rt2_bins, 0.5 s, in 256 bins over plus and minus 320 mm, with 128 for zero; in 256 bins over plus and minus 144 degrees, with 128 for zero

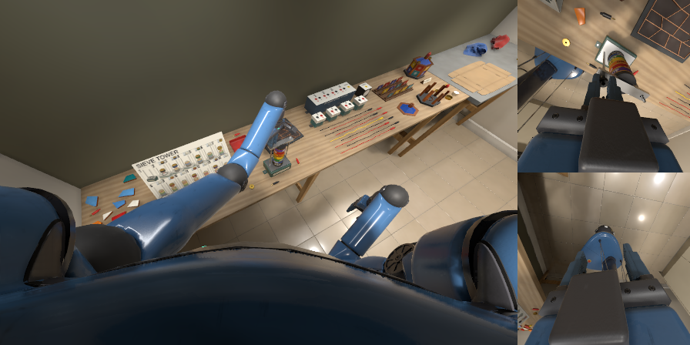R 316 -416 168, 0 0 -100, -65 -76 0, 69. L 617 -34 267, 0 0 -100, 76 -65 0, 17. Base. Camera 96 3 909, 48 2 -87, 5 -100 0

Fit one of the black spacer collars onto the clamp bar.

0 128 128 128 128 128 128 69 128 128 124 128 128 128 255 128 128 128
